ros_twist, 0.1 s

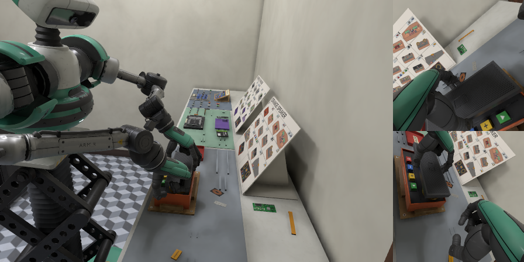R 407 -215 929, 0 0 -100, 77 64 0, 10, tips 18 29 107, 18 64 108, 6 44 74, -10 41 66, -21 39 60. L 427 -4 904, 1 0 -100, -100 8 -1, 69, tips 15 -4 125, 24 -88 125, 6 -88 125, -10 -41 57, -22 -42 52. Base. Camera 453 -794 1347, 2 93 -37, 100 0 5

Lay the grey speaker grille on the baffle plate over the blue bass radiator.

right_twist: {linear: {x: 0.000, y: 0.000, z: 0.000}, angular: {x: 0.00, y: 0.00, z: 0.00}}
right_gripper: {position: 0.010}
right_thumb: {thumb_x: 0.000, thumb_y: 0.000, thumb_z: 0.000}
right_index: {index_x: 0.000, index_y: 0.000, index_z: 0.000}
right_middle: {middle_x: 0.000, middle_y: 0.000, middle_z: 0.000}
right_ring: {ring_x: 0.000, ring_y: 0.000, ring_z: 0.000}
right_little: {little_x: 0.000, little_y: 0.000, little_z: 0.000}
left_twist: {linear: {x: -0.009, y: -0.002, z: -0.041}, angular: {x: 0.06, y: 0.10, z: 0.00}}
left_gripper: {position: 0.054}
left_thumb: {thumb_x: 0.000, thumb_y: 0.000, thumb_z: 0.000}
left_index: {index_x: 0.000, index_y: 0.000, index_z: 0.000}
left_middle: {middle_x: 0.000, middle_y: 0.000, middle_z: 0.000}
left_ring: {ring_x: -0.010, ring_y: -0.007, ring_z: -0.004}
left_little: {little_x: 0.000, little_y: 0.000, little_z: 0.000}
cmd_vel: {linear: {x: 0.000, y: 0.000}, angular: {z: 0.00}}
